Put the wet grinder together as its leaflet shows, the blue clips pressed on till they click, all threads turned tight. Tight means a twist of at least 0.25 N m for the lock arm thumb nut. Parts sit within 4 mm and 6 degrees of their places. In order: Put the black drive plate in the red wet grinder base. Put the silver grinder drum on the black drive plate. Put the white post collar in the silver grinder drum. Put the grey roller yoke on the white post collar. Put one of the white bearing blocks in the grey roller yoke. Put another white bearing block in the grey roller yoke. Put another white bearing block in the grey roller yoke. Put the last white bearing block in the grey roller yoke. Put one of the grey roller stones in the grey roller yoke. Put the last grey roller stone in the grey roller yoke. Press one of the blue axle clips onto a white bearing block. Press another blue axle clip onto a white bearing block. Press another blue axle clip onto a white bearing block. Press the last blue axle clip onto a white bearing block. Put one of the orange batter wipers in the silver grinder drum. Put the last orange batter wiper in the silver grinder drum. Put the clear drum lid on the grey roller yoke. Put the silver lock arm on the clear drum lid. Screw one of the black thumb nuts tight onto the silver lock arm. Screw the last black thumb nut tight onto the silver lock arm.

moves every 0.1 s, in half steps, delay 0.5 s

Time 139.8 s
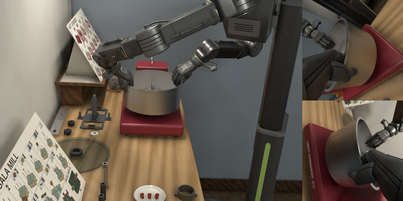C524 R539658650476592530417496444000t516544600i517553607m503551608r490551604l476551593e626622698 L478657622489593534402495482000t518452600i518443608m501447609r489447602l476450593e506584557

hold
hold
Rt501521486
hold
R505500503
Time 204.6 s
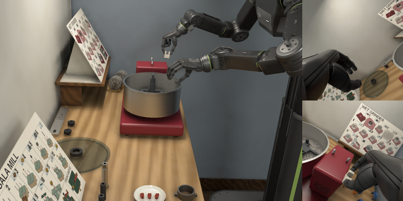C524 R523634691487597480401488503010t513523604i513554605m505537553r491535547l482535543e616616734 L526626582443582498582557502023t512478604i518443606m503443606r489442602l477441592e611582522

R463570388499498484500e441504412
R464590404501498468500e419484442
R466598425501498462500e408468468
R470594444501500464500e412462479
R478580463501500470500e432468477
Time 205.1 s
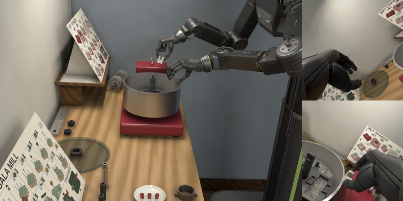C524 R515635663472593479404471501010t513523604i513554605m505537552r491536547l482535543e610623713 L526626581443582498582557502023t512478604i518443606m503443606r489442602l477441592e611582522

R486560477499500477500e455478476
R494538487500500485500
R498520494
hold
hold
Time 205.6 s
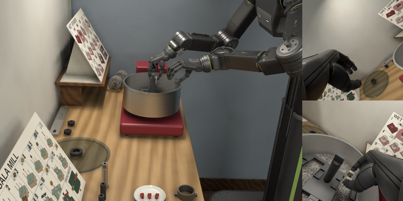C524 R509654647493598479400493500010t513523604i513554605m505537552r491536547l482535543e594619704 L526626581443582498582557502023t512478604i518443606m503443606r489442602l477441592e611582522

hold
hold
hold
hold
R501500504
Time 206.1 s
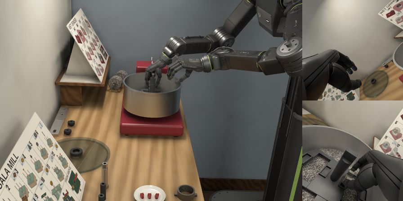C524 R508659645500598479400500500010t513523604i513554605m505537552r491536547l482535543e591617701 L526626581443582498582557502023t512478604i518443606m503443606r489442602l477441592e611582522

hold
hold
R501498504
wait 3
R503500503498500501500
R504502505494502506500
R506506506487502511500
R507506508480502517500
R509508508478502517500
R508508506480502517500
R506508506485502513500
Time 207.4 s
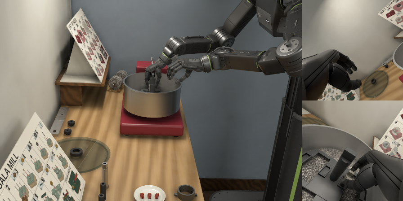C524 R508659645500598479400499500010t513523604i513554605m505537552r491536547l482535543e591617702 L526626581443582498582557502023t512478604i518443606m503443606r489442602l477441592e611582522

R504506505488502510500
R503506503
R503508501
R505508503
R506506505
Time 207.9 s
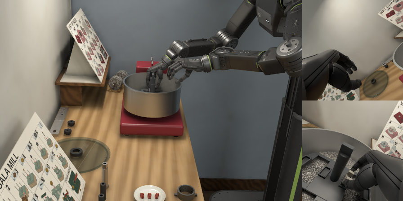C524 R508661646489594467401489502010t513523604i513554605m505537552r491536547l482535543e598620705 L526626581443582498582558502023t512478604i518443606m503443606r489442602l477441592e611582522

R506504505505500496500
R502504499513500489500
R498504494522500483500
R493508492527500479500
R491508492527500479500
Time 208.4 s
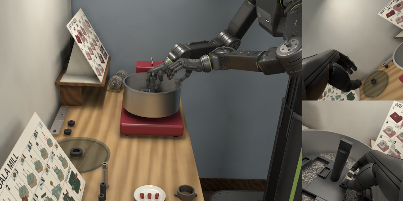C524 R508662646486592463401486503010t513523604i513554605m505537552r491536547l482535543e600621706 L526626581443582498582557502023t512478604i518443606m503443606r489442602l477441592e611582522

R501500504498500501500
R504498507
hold
hold
R503500503
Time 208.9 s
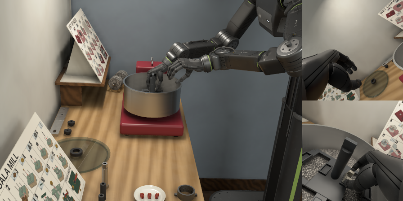C524 R508663645494596474400494502010t513523604i513554605m505537552r491536547l482535543e594619701 L526626581442582498582558502023t512478604i518443606m503443606r489442602l477441592e611582522

hold
hold
R501496504
R501492504
R503490503
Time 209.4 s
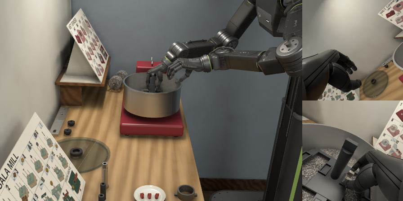C524 R508663646492596471400493502010t513522604i513554605m505537552r491536547l482535543e596620703 L526626581443582498582558502023t512478604i518443606m503443606r489442602l477441592e611582522

R503492501
hold
hold
hold
hold
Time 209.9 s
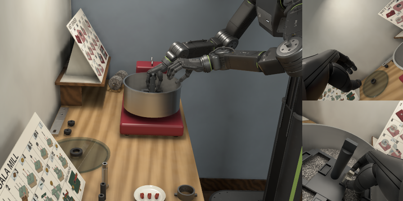C524 R508662646493596471400493502010t513522604i513554605m505537552r491536547l482535543e596620703 L526626581443582498582557502023t512478604i518443606m503443606r489442602l477441592e611582522

hold
R501498502
hold
hold
R503498501
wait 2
R503498501497500503500
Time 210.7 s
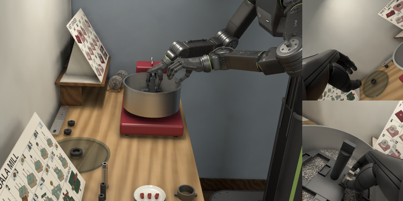C524 R508662646493596471400493502010t513522604i513554605m505537552r491536547l482535543e596620703 L526626581443582498582557502023t512478604i518443606m503443606r489442602l477441592e611582522

R503498501491502505500
R503498503487504506500
R504500505487506506500
R504502505489504505500
R503506503
R503508503
R506506505
R506502505503500497500
R503504501512500490500
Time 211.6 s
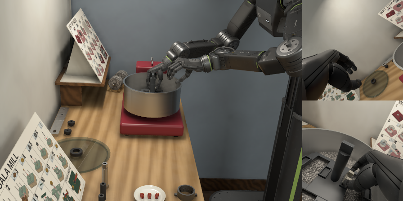C524 R508661646488593465401490505010t513522604i513554605m505537552r491536547l482535543e599621704 L526626581443582498582557502023t512478604i518443606m503443606r489442602l477441592e611582522

R496504495520500483500
R493508492527500479500
R493510490527500479500
R501500502497500503500
hold
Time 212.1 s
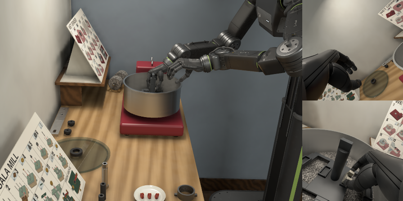C524 R509663646489593466401490505010t513523604i513554605m505537552r491536547l482535543e599621704 L526626581443582498582558502023t512478604i518443606m503443606r489442602l477441592e611582522

hold
R504500505495500504500
hold
hold
R503496501
